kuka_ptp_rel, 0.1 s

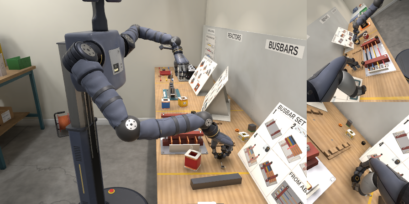R joints 43 20 -53 72 38 -52 10, 631 -82 877, 0 0 -100, 87 49 0, 22, tips 15 27 124, 24 63 125, 6 64 125, -10 40 61, -21 40 55. L joints 43 104 -51 121 124 -51 -50, 371 368 1121, 0 0 -100, -54 84 0, 57, tips 16 -11 124, 24 -83 126, 6 -83 125, -10 -40 66, -22 -39 60. Torso joints 817. Base. Camera 559 -986 1464, -24 90 -36, 97 25 -1

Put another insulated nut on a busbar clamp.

R: PTP_REL {A1 1.30, A2 0.87, A3 0.53, A4 2.93, A5 0.65, A6 -3.14, A7 0.96}
R: GRIP(6.6)
R: SET_ring({ring_x 0.1, ring_y 0.0, ring_z -1.8})
R: SET_little({little_x -0.4, little_y -0.2, little_z -1.6})
L: PTP_REL {A1 0.02, A2 0.01, A3 0.03, A4 -0.01, A5 0.03, A6 -0.05, A7 0.00}
L: GRIP(56.8)
